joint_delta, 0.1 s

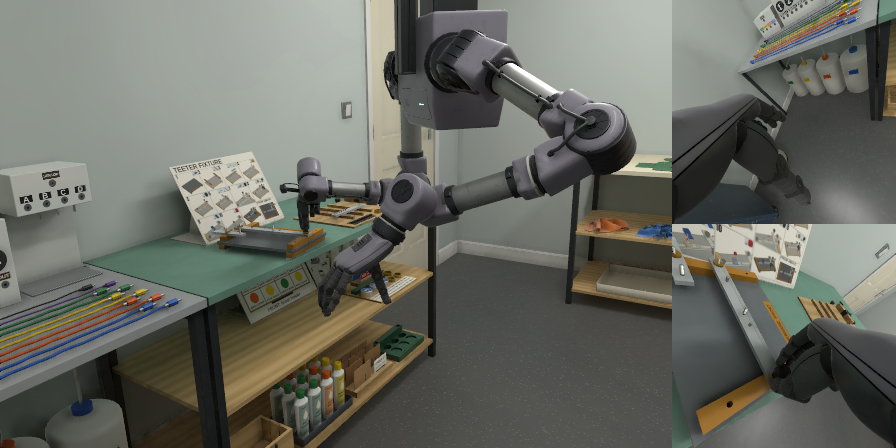R joints -9 3 108 -34 -98 87, 336 -393 75, 1 0 -100, -3 -100 0, 18, tips 15 30 124, 22 63 125, 5 63 125, -12 42 56, -28 39 51. L joints -47 61 130 7 -43 56, 321 390 133, 0 0 -100, -100 0 0, 96, tips 15 12 123, 26 -105 124, 5 -106 125, -16 -106 122, -40 -102 103. Torso joints 638. Base. Camera 496 1330 541, -15 -96 -26, -99 16 -4

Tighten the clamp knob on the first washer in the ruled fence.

R512497488495479520485t502513496i500498499m500493497r500501500l500501499 L500501500501500500500 B500500500
